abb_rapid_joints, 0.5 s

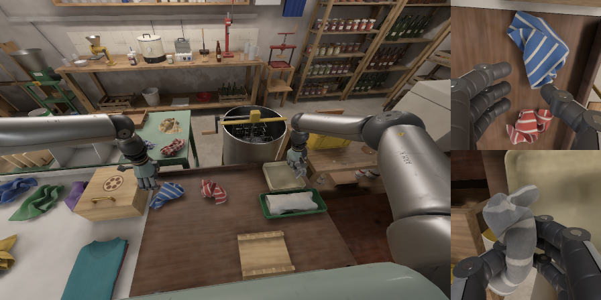R joints 90 38 -126 63 -65 2 28, 606 -458 117, 0 -27 -96, -1 96 -27, 2, tips 0 -10 144, 23 1 145, 0 10 147, -23 1 145. L joints 105 42 -125 100 -65 7 -34, 531 270 196, -1 1 -100, 100 0 -1, 32, tips 0 26 145, 23 -24 147, 0 -24 147, -23 -24 146. Torso joints 859. Base. Camera 136 -9 785, 68 -7 -73, -11 -99 0
T_ROB_R: MoveAbsJ [90.4,37.5,-126.4,63.1,-64.8,2.1,28.4], vmax, fine, tool0;
T_ROB_R: g_MoveTo 2.3;
T_ROB_R: Set_thumb [0.0,-9.8,144.3];
T_ROB_R: Set_index [23.0,1.0,144.8];
T_ROB_R: Set_middle [0.0,10.2,147.0];
T_ROB_R: Set_ring [-23.0,0.6,145.4];
T_ROB_L: MoveAbsJ [104.7,41.6,-124.5,99.6,-64.6,6.7,-34.1], vmax, fine, tool0;
T_ROB_L: g_MoveTo 31.8;
T_ROB_L: Set_thumb [0.0,25.5,145.0];
T_ROB_L: Set_index [23.0,-24.0,146.8];
T_ROB_L: Set_middle [0.0,-24.0,146.7];
T_ROB_L: Set_ring [-23.0,-23.7,146.5];
Set_torso [858.6];
Set_base [0.0,0.0,0.0];

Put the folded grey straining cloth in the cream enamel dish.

T_ROB_R: MoveAbsJ [85.0,36.8,-121.4,59.2,-65.6,-3.8,26.2], vmax, fine, tool0;
T_ROB_R: g_MoveTo 0.0;
T_ROB_R: Set_thumb [0.0,-0.7,140.2];
T_ROB_R: Set_index [23.0,-0.5,143.7];
T_ROB_R: Set_middle [0.0,2.6,143.9];
T_ROB_R: Set_ring [-23.0,-2.8,143.8];
T_ROB_L: MoveAbsJ [105.4,41.8,-124.3,100.0,-65.1,7.1,-34.0], vmax, fine, tool0;
T_ROB_L: g_MoveTo 32.0;
T_ROB_L: Set_thumb [0.0,25.7,144.9];
T_ROB_L: Set_index [23.0,-23.5,146.7];
T_ROB_L: Set_middle [0.0,-24.1,146.6];
T_ROB_L: Set_ring [-23.0,-23.8,146.4];
Set_torso [852.4];
Set_base [0.2,-0.1,0.0];
